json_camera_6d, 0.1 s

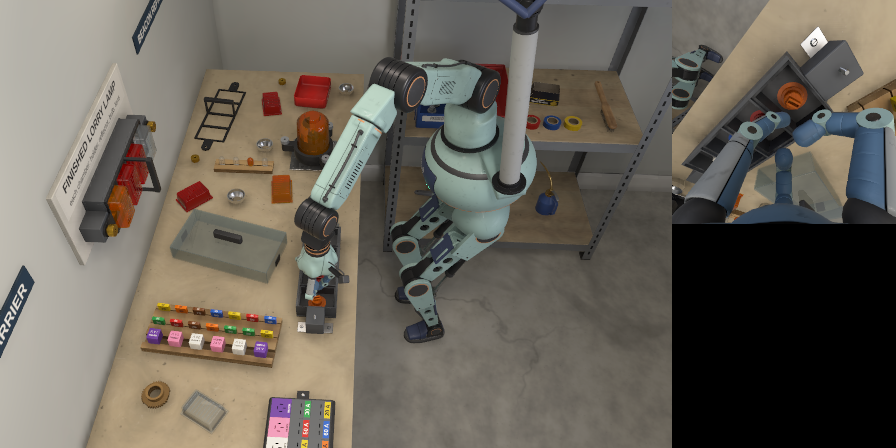R -45 153 1528, -1 65 76, -97 18 -16, 9, tips 0 0 147, 17 10 108, -16 9 109. Base. Camera 1323, 0 -65 -76
{"arm": {"position": [-0.045, 0.153, 1.528], "rotation": [0.241, 0.735, -0.634, -0.970, 0.177, -0.164], "gripper": 0.009, "thumb": [0.000, 0.000, 0.147], "index": [0.017, 0.010, 0.108], "middle": [-0.016, 0.009, 0.109]}, "base": [0.000, 0.000, 0.000]}

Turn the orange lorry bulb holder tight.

{"arm": {"position": [-0.046, 0.162, 1.538], "rotation": [0.358, 0.708, -0.609, -0.934, 0.265, -0.240], "gripper": 0.010, "thumb": [0.000, 0.000, 0.146], "index": [0.016, 0.010, 0.109], "middle": [-0.016, 0.009, 0.109]}, "base": [0.000, 0.000, 0.000]}
